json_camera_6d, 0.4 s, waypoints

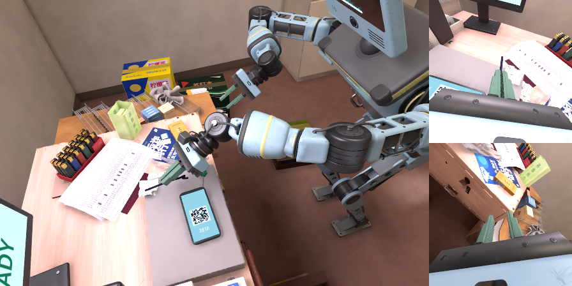R 43 -154 1054, -75 62 20, -66 -72 -23, 28. L -134 100 781, -72 68 13, -44 -59 67, 3. Camera 914, -8 -67 -73
{"right": {"position": [0.043, -0.154, 1.054], "rotation": [-0.003, 0.303, -0.953, -0.656, -0.719, -0.227], "gripper": 0.028}, "left": {"position": [-0.134, 0.100, 0.781], "rotation": [-0.534, -0.429, -0.728, -0.443, -0.592, 0.674], "gripper": 0.003}}

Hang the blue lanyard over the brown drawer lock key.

{"right": {"position": [0.043, -0.153, 1.054], "rotation": [-0.004, 0.304, -0.953, -0.657, -0.719, -0.227], "gripper": 0.028}, "left": {"position": [-0.084, 0.060, 0.794], "rotation": [-0.454, -0.728, -0.513, -0.118, -0.522, 0.845], "gripper": 0.000}}
